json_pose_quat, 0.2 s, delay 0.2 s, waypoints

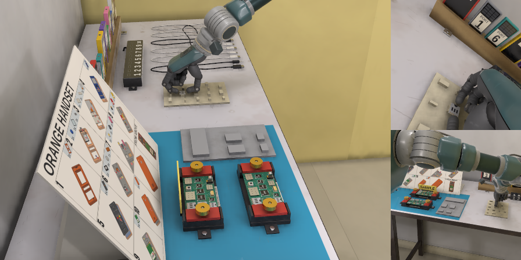R 575 -394 10, 2 0 -100, 100 -7 2, 11, tips 18 29 106, 18 65 108, 7 44 74, -10 40 66, -21 39 59. Base. Camera 631 740 616, -7 -84 -54, -100 9 -2
{"arm": {"position": [0.575, -0.394, 0.010], "rotation": [0.006, 0.732, 0.682, 0.007], "gripper": 0.011, "thumb": [0.018, 0.029, 0.106], "index": [0.018, 0.065, 0.108], "middle": [0.007, 0.044, 0.074], "ring": [-0.010, 0.040, 0.066], "little": [-0.021, 0.039, 0.059]}, "base": [0.000, 0.000, 0.000]}

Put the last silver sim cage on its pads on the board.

{"arm": {"position": [0.576, -0.394, 0.009], "thumb": [0.018, 0.029, 0.107]}, "base": [0.000, 0.000, 0.001]}
